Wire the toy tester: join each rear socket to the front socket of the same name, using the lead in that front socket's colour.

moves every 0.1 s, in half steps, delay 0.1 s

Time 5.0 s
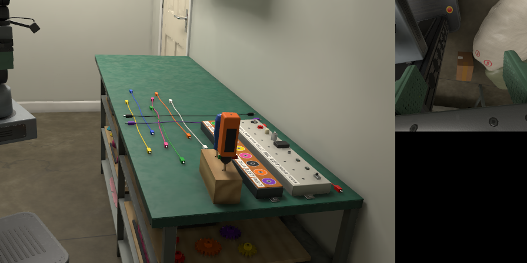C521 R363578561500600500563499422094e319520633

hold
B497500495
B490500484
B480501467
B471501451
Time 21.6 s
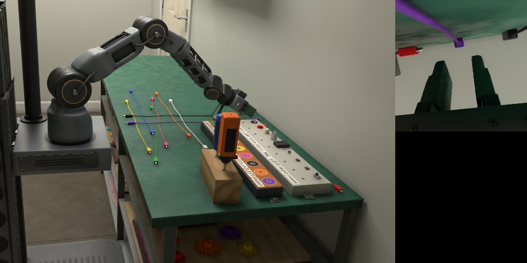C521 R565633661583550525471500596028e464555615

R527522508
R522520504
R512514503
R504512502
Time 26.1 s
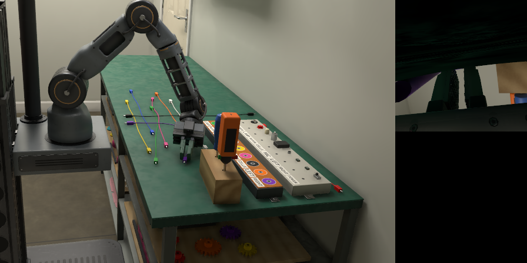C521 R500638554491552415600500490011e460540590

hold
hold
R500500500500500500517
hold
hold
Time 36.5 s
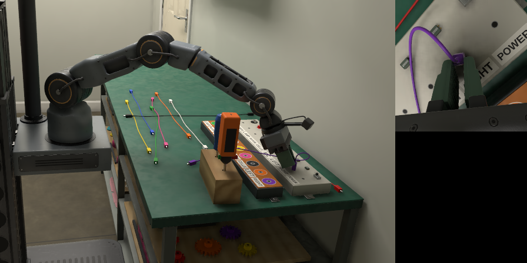C521 R576630538548586484467501406011e474559565

hold
R500498502500500500517
hold
hold
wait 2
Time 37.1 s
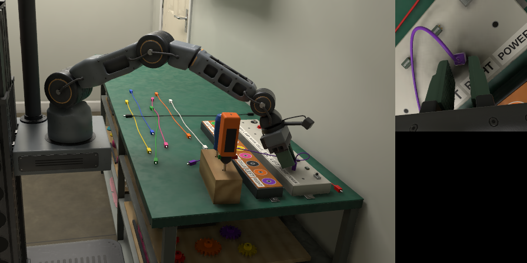C521 R576630538548586484467501406028e474559565

hold
R498496500
R490482503
R480460505500498502500
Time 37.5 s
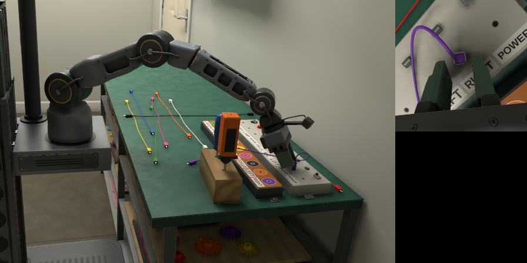C521 R575628538548586484467501406028e473558565

R465436510503492510500
R451424515505484520500
R443444520508474532500
R439476522509466541500
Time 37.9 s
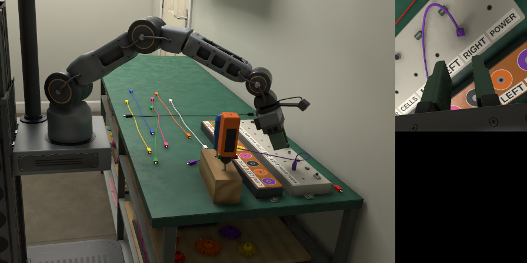C521 R565615541537592492478500402028e467549566

R443498520507460546500
R445504520503458548500
R447508522499460548500
R447510522495460548500
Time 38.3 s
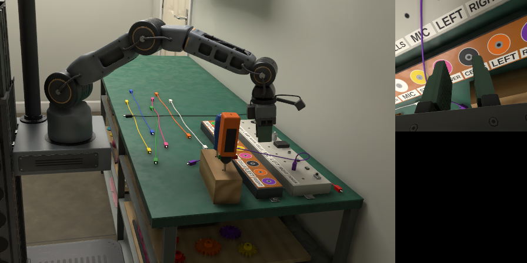C521 R553615546505600500508500400028e469552566

R447510522491458549500
R447512522487458549500
R445512522483458547500
R448510524481460545500
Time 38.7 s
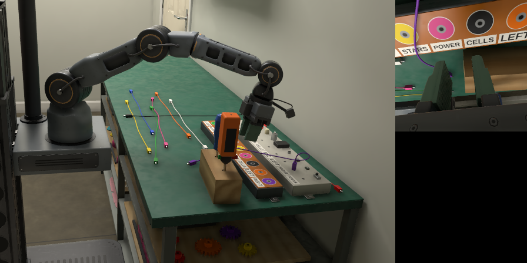C521 R542617551472595488538499408028e473556571

R446510524477460544500
R448512524475460542500
R446510524471460540500
R446510524468460536500
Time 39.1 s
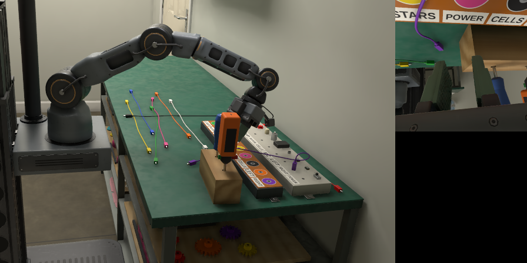C521 R530620556452577459564500423028e473555579

R440512524468460532500
R436516525468464528500
R437528516473472520500
R440538506483480513500
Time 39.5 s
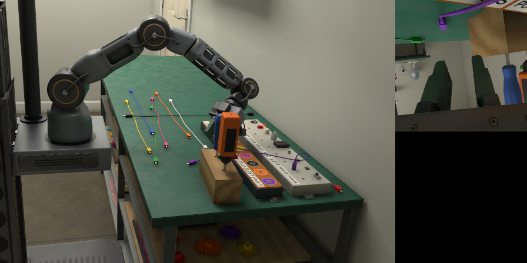C521 R517624561453555431582499443028e469550588

R456538497491490509500
R477530492
R491520493
hold
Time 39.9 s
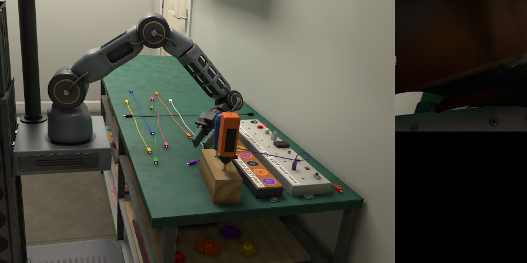C521 R510630559454550426585500447028e469550589

hold
hold
R497508490
R492516478
R488522473
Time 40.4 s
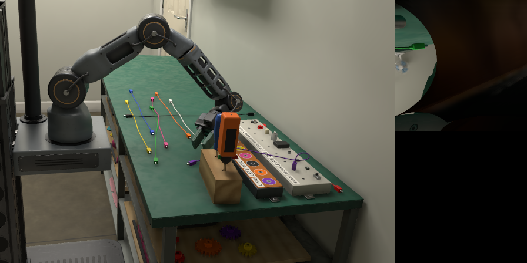C521 R510632558454550427585500447028e469550588

R486524473
R486524477
R489520483
R493516490
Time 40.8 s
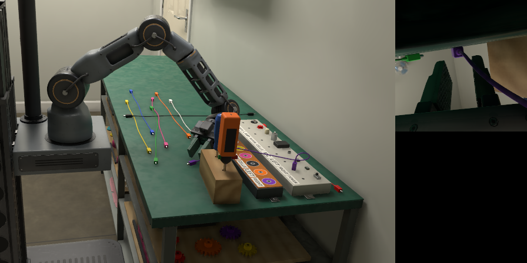C521 R507637553454550427585500447028e470551586

R498512496
R500508500
hold
hold
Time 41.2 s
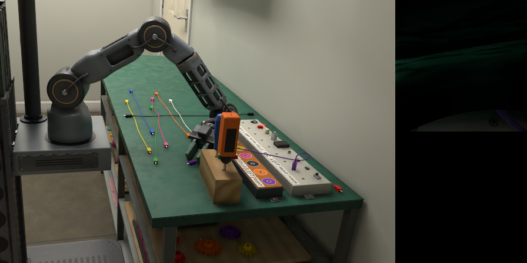C521 R506638552454550426585500447028e471552585

R502504500502500500472
hold
hold
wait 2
R496504502
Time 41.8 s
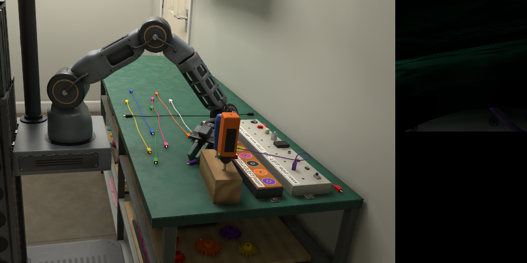C521 R507638552454550426585499447012e471552585

hold
hold
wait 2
R498482502
R502458506504504500500
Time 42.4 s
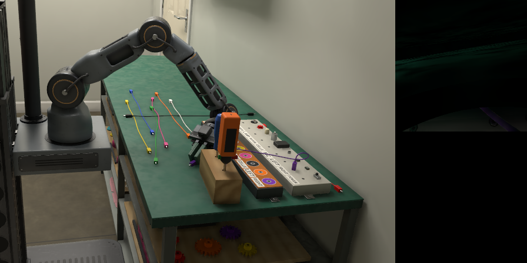C521 R506638552454550427585500447011e470551585

R519430515510516493500
R536416524515528489500
R546426523521540483500
R551444516522548476500
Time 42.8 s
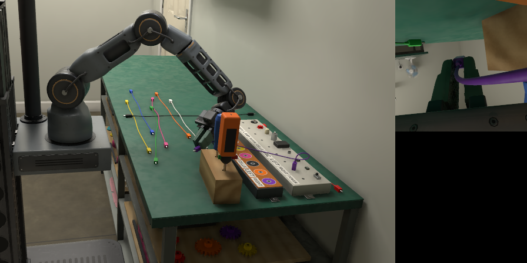C521 R510625555449557436578500438011e467547584

R555458506522550472500
R554466498522552470500
R552470492520554467500
R551474486516552465500
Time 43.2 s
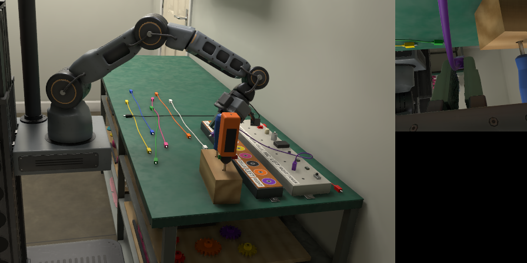C521 R523613557445579472545500411011e470550576

R551476480509552463500
R550482476507552463500
R550484472505554464500
R550484470501554462500
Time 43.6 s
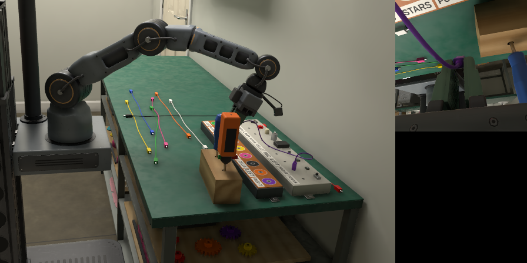C521 R535608552463593498507500400011e470552569

R548486469495554460500
R546488467491552461500
R544492463488552465500
R543494459486552465500
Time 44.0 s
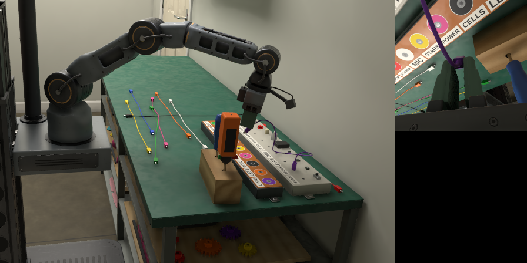C521 R545605545492600503466500406011e467549565

R539498457482552465500
R535500455478552467500
R531506450474552472500
R524514446472552474500
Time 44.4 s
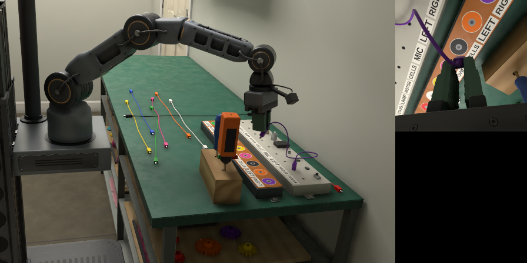C521 R553605535515598487432501427011e465547565

R518528441470550478500
R512540437469546482500
R504564448475534488500
R499578464483522491500
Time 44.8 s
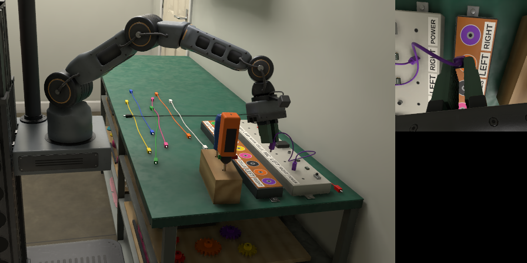C521 R557612522521590461410501456011e467550564

R499570480490512497500
R498548494
R498524500
hold
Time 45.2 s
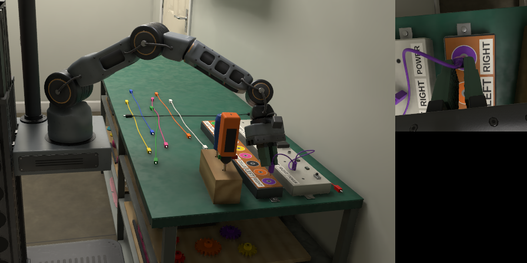C521 R557625518520587454407501463011e470554564

hold
hold
R500502500
R498506500
R498508500
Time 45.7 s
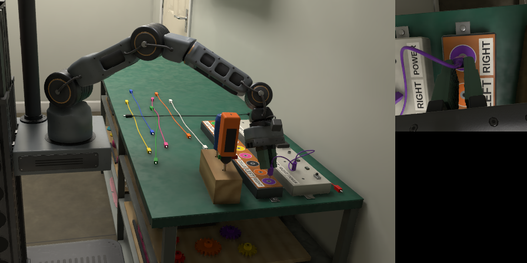C521 R557626518520587454407501463011e470554563

R500508500
R500510500
R500512500
R500514500
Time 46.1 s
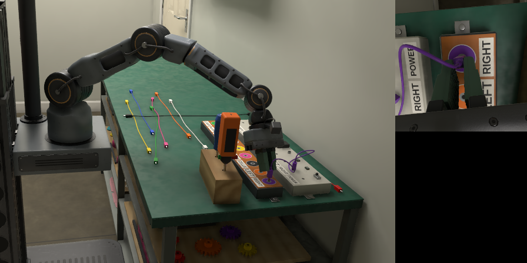C521 R556628518520587454407501463011e470555563

R500518498
R500524498
R500530500
R500530500
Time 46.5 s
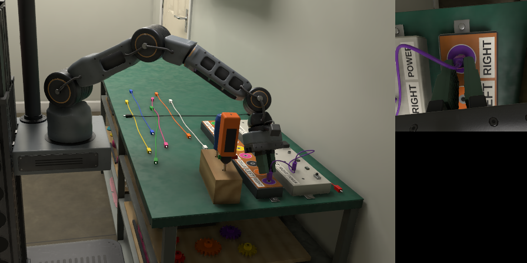C521 R556630518520586453407502463011e471555563

R500520500
R500510500
R500498500
R500496500
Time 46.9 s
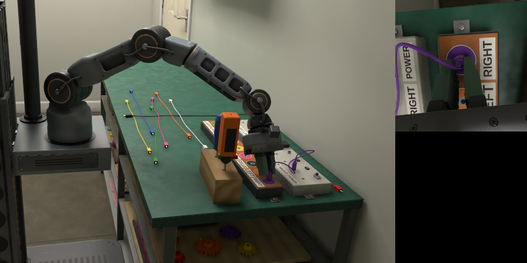C521 R557630518520586453407501463011e471555563

hold
hold
R500496500500500498517
hold
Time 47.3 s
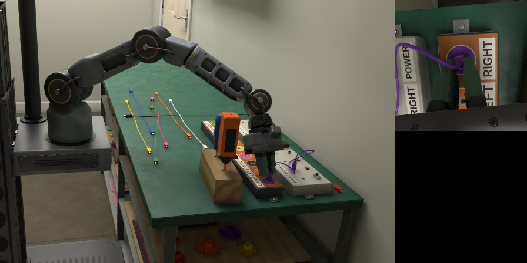C521 R557630518520587454407501463011e471555563

hold
hold
hold
hold
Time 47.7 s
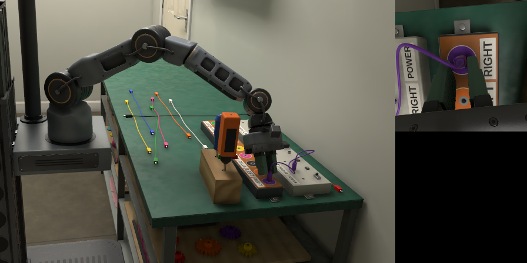C521 R557629518520587454407502463027e471555563

hold
hold
R496490504
R493472513
R492442525500498500500
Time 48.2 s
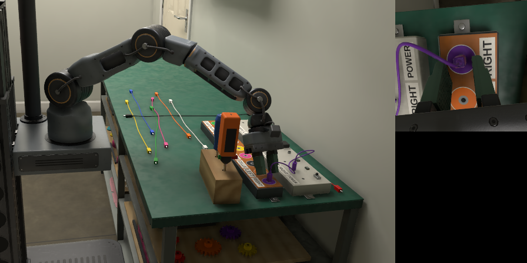C521 R556628519520587454407502463028e469553564

R490412533500492502500
R490392535502482502500
R496386532504468502500
R500388528504456504500
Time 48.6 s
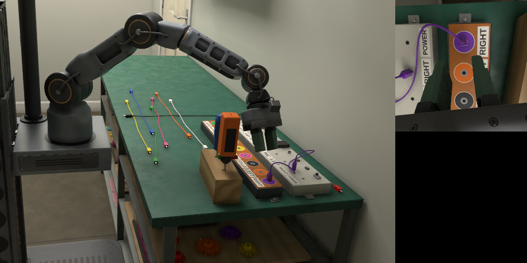C521 R554608526524587457412502453028e461542568

R502398524504448504500
R502408522506444506500
R500414522507440508500
R500422524505436508500
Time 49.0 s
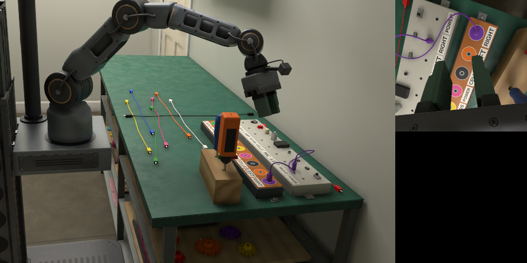C521 R554589531534589470432501427028e456537568

R496428526505436510500
R492432533505438512500
R489438539503440514500
R483446547501440518500
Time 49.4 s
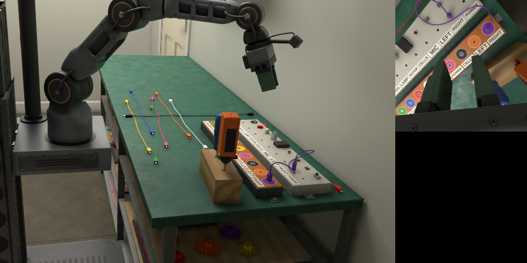C521 R553570538536593493478501402028e455537566

R478458554501440520500
R472472558499442520500
R466488561496442522500
R464500563492442525500
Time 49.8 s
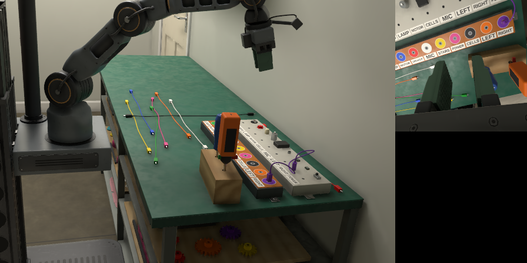C521 R547562550522597506523501403028e458539568

R464512559490444525500
R464524555486444523500
R464530553482444523500
R465536549480446523500
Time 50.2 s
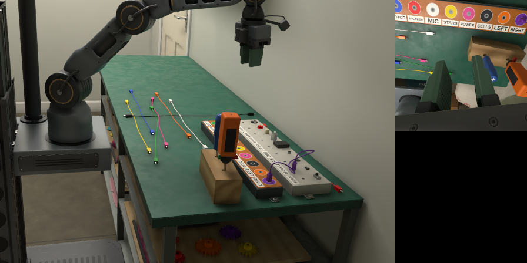C521 R539565563503600502562500422028e457537575

R469542544477448522500
R469544540473448520500
R469546538469448518500
R470550536467450514500
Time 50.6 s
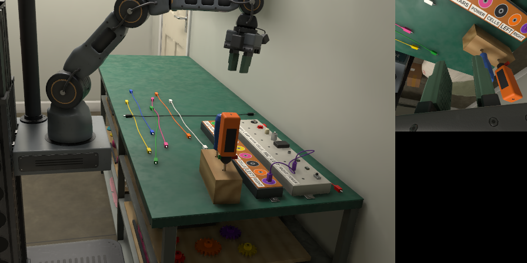C521 R533575572490598481588500452028e452533582

R472552532465450512500
R472550530465450508500
R474552528462452507500
R474554526462452503500
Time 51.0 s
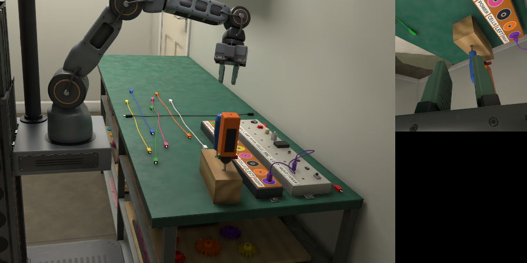C521 R526586579495588452599500488028e446529589

R474558526462452499500
R472562524464452495500
R470570524463454493500
R470580524467458490500
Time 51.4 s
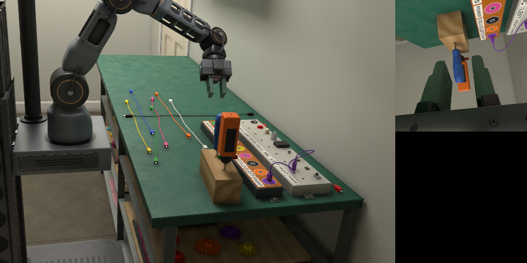C521 R521599585518570431597500525028e440527594

R470592524471462488500
R471594518477470490500
R477596512483478491500
R486578505492488495500
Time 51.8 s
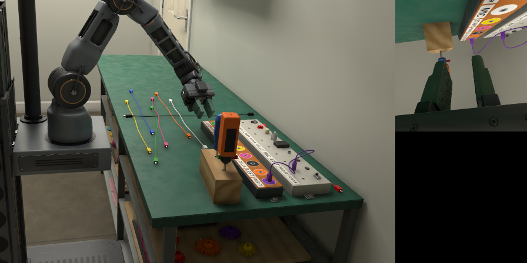C521 R514619590542552426587500549028e444531602

R496556498
R500530494
R502512496
hold
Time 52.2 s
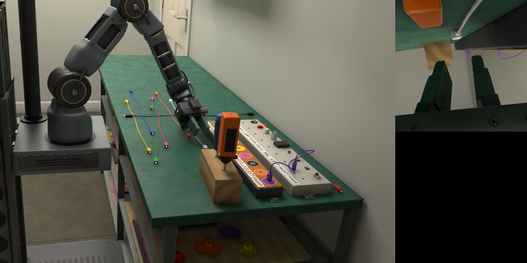C521 R513630589545550426585500552028e449535604

R500500500
hold
R502504496
R507512487
R511520481
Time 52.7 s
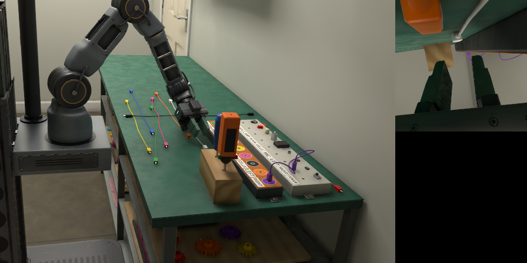C521 R514631589545550426585500552028e450535604

R512522477
R512522477500502502500
R511522481
R507518487500500500500
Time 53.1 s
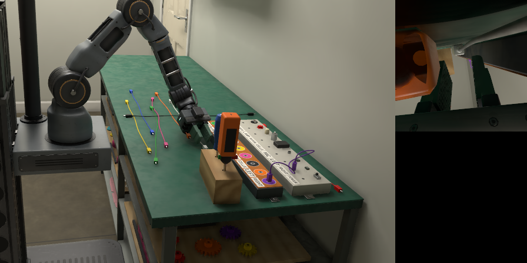C521 R516636584544550426586501551028e454539603

R504514496
R502508500
R500504500
hold
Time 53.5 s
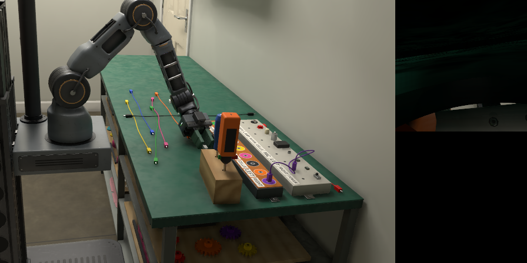C521 R517638583544550426586500551028e456540603

hold
R500504500500500500472
hold
hold
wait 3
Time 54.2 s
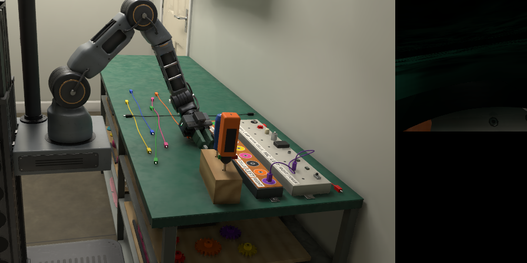C521 R518638583545550426586499551012e456540603

hold
hold
hold
hold
R498484498
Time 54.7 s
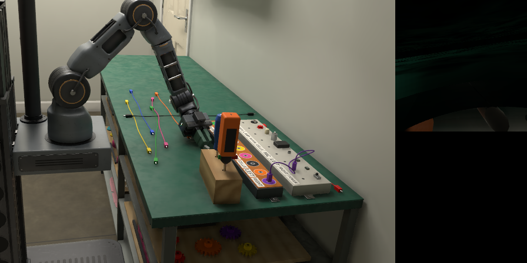C521 R517638583545550426586499551011e456540603

R498466498504504504500
R502450498515518507500
R504448500523532512500
R506454502531540514500
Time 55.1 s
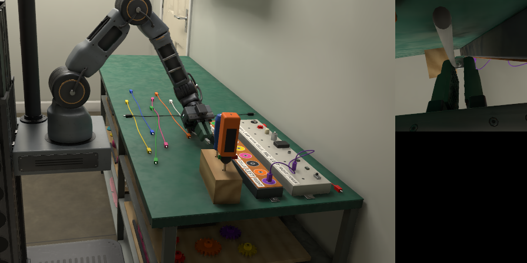C521 R517630582536557426590500543011e452536601

R508464501535544512500
R512470499537546509500
R516474499538546505500
R520478501540548501500
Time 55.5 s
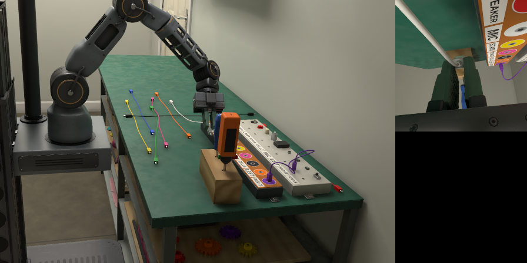C521 R520622583505580440600500507011e451533594

R524482500540548499500
R524484500540546495500
R524482500539546491500
R522482500539546489500
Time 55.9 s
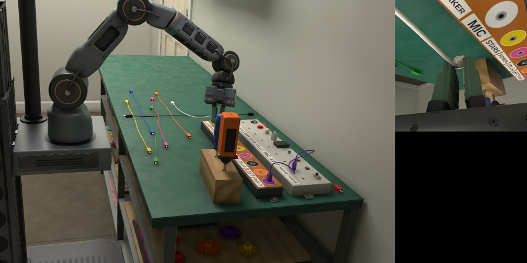C521 R525618583491594467596499472011e454534588

R524482498537548485500
R522482498535548482500
R522484500533546480500
R522484500532546476500
